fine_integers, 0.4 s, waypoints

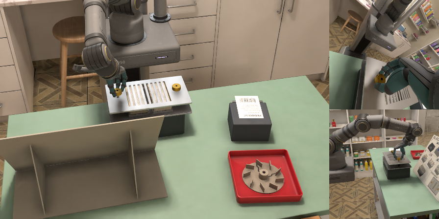R 475 -92 930, 0 0 -100, -79 61 0, 21, tips 13 22 104, 21 55 105, 5 55 105. Base. Camera 1567 -180 1748, -75 16 -64, 22 98 0
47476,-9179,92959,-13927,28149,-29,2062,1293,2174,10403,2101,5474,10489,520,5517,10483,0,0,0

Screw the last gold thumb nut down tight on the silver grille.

47488,-9153,92167,-13927,28148,-42,604,1484,4120,9797,1914,4502,10201,492,4623,10153,-9,0,2
